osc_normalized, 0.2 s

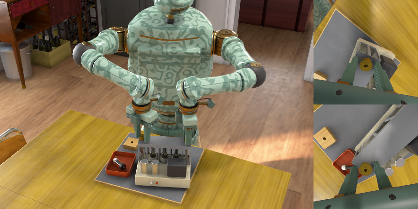R 575 -70 167, -1 0 -100, 57 82 0, 34. L 574 95 168, 0 0 -100, 98 18 0, 33. Base. Camera 1740 94 1042, -84 -8 -53, -9 100 0

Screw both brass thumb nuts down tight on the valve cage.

[0.003, -0.003, -0.005, -0.003, -0.001, 0.041, 0.39, 0.000, -0.001, 0.000, 0.013, 0.002, 0.056, 0.39, 0.000, 0.000, 0.000]
